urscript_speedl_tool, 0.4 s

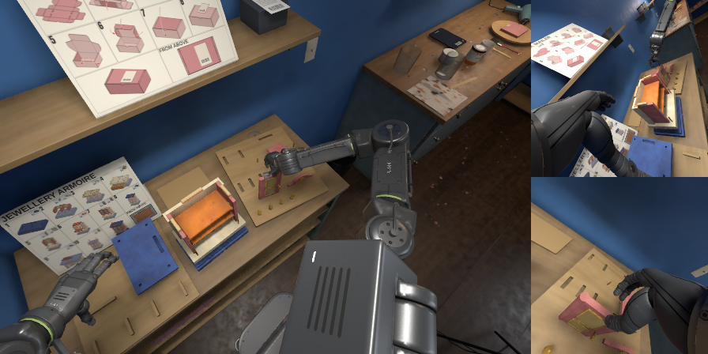R 53 852 562, 0 100 1, -38 -1 93, 33, tips 12 17 104, 20 62 105, 5 62 105, -8 34 55, -18 33 50. L -314 597 90, 3 98 21, -15 21 -97, 81, tips 13 23 96, 18 -101 97, 3 -102 98, -11 -102 95, -24 -98 78. Base. Camera 1069, 3 85 53, 100 -4 0

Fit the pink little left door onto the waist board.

speedl(in_tool([0.001, -0.001, 0.002, 0.02, 0.00, -0.02]), a=5) # right
rq_move(152) # right
set_thumb([0.000, 0.000, 0.000]) # right
set_index([0.000, 0.000, 0.000]) # right
set_middle([0.000, 0.000, 0.000]) # right
set_ring([0.000, 0.000, 0.000]) # right
set_little([0.000, 0.000, 0.000]) # right
speedl(in_tool([-0.001, 0.000, 0.000, 0.00, 0.00, 0.00]), a=5) # left
rq_move(0) # left
set_thumb([0.000, 0.000, 0.000]) # left
set_index([0.000, 0.000, 0.000]) # left
set_middle([0.000, 0.000, 0.000]) # left
set_ring([0.000, 0.000, 0.000]) # left
set_little([0.000, 0.000, 0.000]) # left
set_base([0.000, 0.000, 0.000])
